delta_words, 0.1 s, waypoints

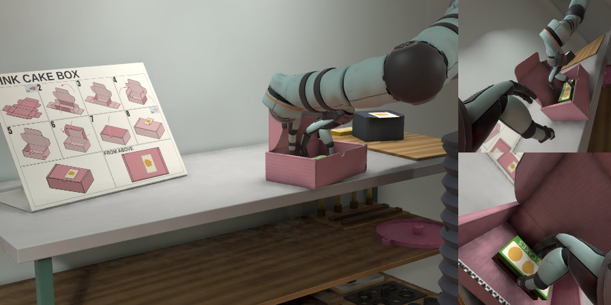R 200 346 1621, 1 100 0, -75 0 66, 47, tips 13 9 105, 18 69 106, 4 69 105. L 123 255 1448, 5 87 50, 2 50 -87, 61, tips 13 -2 104, 18 -76 105, 4 -77 105. Base. Camera 385, 0 20 98, 100 2 0

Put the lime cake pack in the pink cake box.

R down 8 away 2 tipaway 0 open 3t500498500i500501500m500502500 L right 1 up 1 away 1 open 1t500501500i500500500m500500500 B500499501
